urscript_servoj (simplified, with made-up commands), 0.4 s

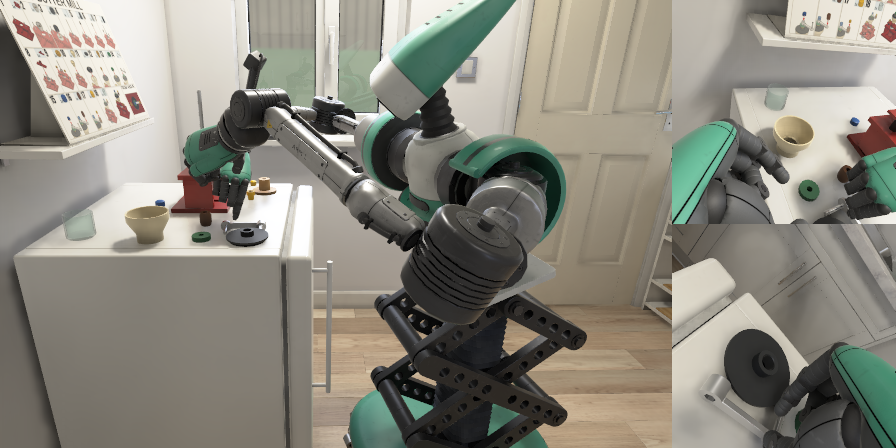R joints -45 110 72 116 120 -59 -48, 498 -175 895, 18 -1 -98, 10 100 1, 5, tips 15 33 124, 16 62 125, 7 43 74, -10 40 66, -22 39 60. L joints 107 50 -65 111 98 -56 64, 525 -2 1035, -23 -72 -66, -96 28 3, 20, tips 15 -22 124, 15 -72 125, 7 -43 75, -10 -40 66, -22 -39 60. Torso joints 116. Base. Camera 539 794 1219, -25 -90 -35, -96 27 2
right: servoj([-0.7830, 1.9161, 1.2562, 2.0199, 2.1014, -1.0288, -0.8421])
right: rq_move(242)
right: set_thumb([0.015, 0.033, 0.124])
right: set_index([0.016, 0.062, 0.125])
right: set_middle([0.007, 0.043, 0.074])
right: set_ring([-0.010, 0.040, 0.066])
right: set_little([-0.022, 0.039, 0.060])
left: servoj([1.8701, 0.8771, -1.1415, 1.9311, 1.7171, -0.9716, 1.1154])
left: rq_move(202)
left: set_thumb([0.015, -0.022, 0.124])
left: set_index([0.015, -0.072, 0.125])
left: set_middle([0.007, -0.043, 0.075])
left: set_ring([-0.010, -0.040, 0.066])
left: set_little([-0.022, -0.039, 0.060])
set_torso([0.116])
set_base([0.000, 0.000, 0.0000])

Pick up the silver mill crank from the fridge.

right: servoj([-0.8169, 1.9009, 1.2188, 2.0352, 2.0717, -0.9780, -0.8700])
right: set_little([-0.021, 0.039, 0.060])
left: servoj([1.8698, 0.8773, -1.1408, 1.9316, 1.7174, -0.9707, 1.1140])
left: set_index([0.015, -0.071, 0.125])
left: set_ring([-0.010, -0.041, 0.065])
left: set_little([-0.021, -0.039, 0.059])
set_base([0.000, 0.000, -0.0004])
